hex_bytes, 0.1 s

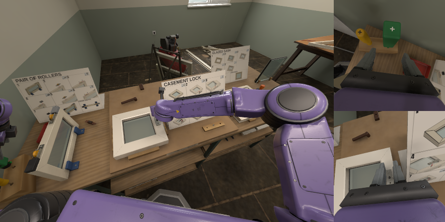R -51 472 424, -21 71 68, 96 1 29, 23. L -677 443 179, -47 83 -30, -52 1 85, 74. Base. Head 8 49. Camera 1497, 0 76 65, 100 0 0

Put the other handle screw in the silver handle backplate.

8778B57377D7804828B99800800800800800800377800800800800800
